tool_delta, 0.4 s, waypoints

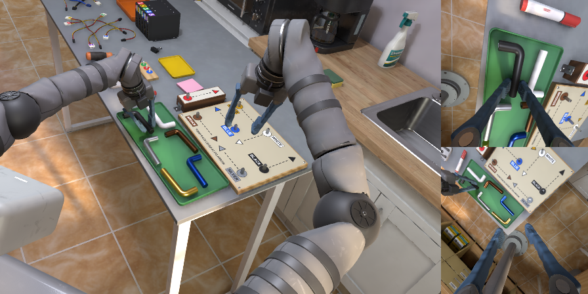R 141 553 693, -15 97 21, 98 16 -6, 50. L -116 817 952, 23 96 17, 77 -28 58, 18. Camera 841, 11 67 73, 99 -15 0

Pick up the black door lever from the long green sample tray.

R500500500 L485479494500495517499
